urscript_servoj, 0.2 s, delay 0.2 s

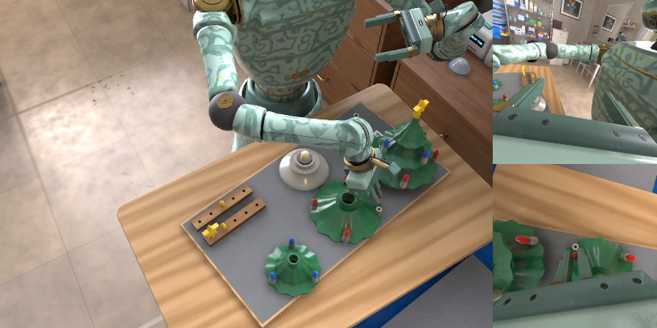R joints 95 19 -81 75 -131 81 -6, 669 -36 80, 33 27 -91, 65 -76 1, 11. L joints 53 29 -11 124 -89 98 -58, 383 82 308, -29 -94 -16, -96 29 3, 110. Torso joints 196. Base. Camera 1138 -501 1115, -54 17 -82, 36 93 -5
servoj([1.6535, 0.3241, -1.4219, 1.3148, -2.2950, 1.4124, -0.1120]) # right
rq_move(228) # right
servoj([0.9230, 0.5102, -0.1963, 2.1682, -1.5474, 1.7064, -1.0144]) # left
rq_move(0) # left
set_torso([0.196])
set_base([0.000, 0.000, 0.0000])

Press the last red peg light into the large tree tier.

servoj([1.6414, 0.3266, -1.4237, 1.3161, -2.2976, 1.3978, -0.1145]) # right
rq_move(255) # right
servoj([0.9222, 0.5100, -0.1962, 2.1682, -1.5472, 1.7062, -1.0148]) # left
set_base([0.000, 0.000, -0.0001])
